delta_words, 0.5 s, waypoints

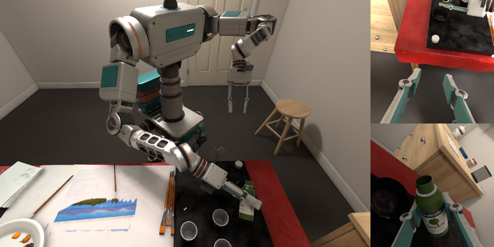R 213 550 240, 84 34 -42, 9 -85 -51, 39. L 240 459 624, -4 79 -62, -100 0 7, 47. Camera 643, 0 66 75, 100 0 0

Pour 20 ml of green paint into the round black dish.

R down 1 tipnear 1 tipleft 1 close 7 L right 0
